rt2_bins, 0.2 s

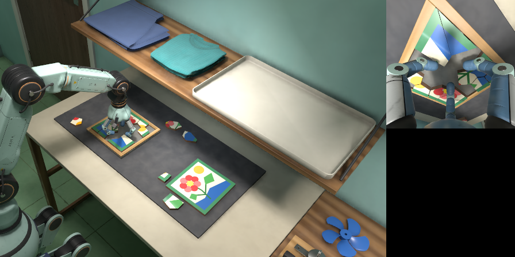R 486 -63 44, 0 1 -100, -14 99 1, 53, tips 0 -34 135, 30 17 136, -30 17 135. Base. Camera -240 -985 1178, 58 44 -69, 66 -75 7

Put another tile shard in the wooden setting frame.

0 133 99 128 128 130 89 160 128 128 128 128 128 128 128 128 128 128 128 128
